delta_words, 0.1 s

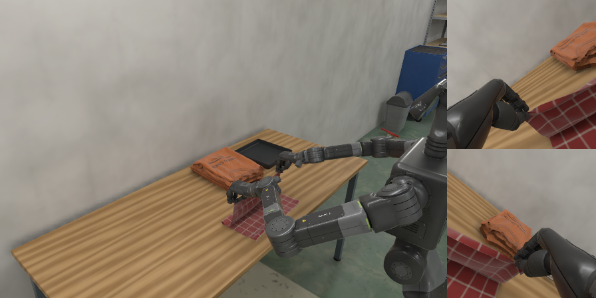R 288 842 1526, -31 91 27, -69 -41 59, 0, tips 14 42 124, 21 50 126, 4 48 126, -13 47 121, -28 49 109. L 63 843 1262, -31 91 26, 69 41 -60, 0, tips 15 -37 125, 21 -51 126, 5 -48 125, -13 -47 121, -28 -49 110. Base. Camera 992, 1 43 90, 100 -2 0

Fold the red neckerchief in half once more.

R right 15 down 20 near 12 tipaway 1 tipleft 2t507538478i497477488m501488493r500500500l500500500 L right 15 down 21 near 14 tipaway 1 tipleft 1t506461478i497524488m500511494l500500500 B500500500
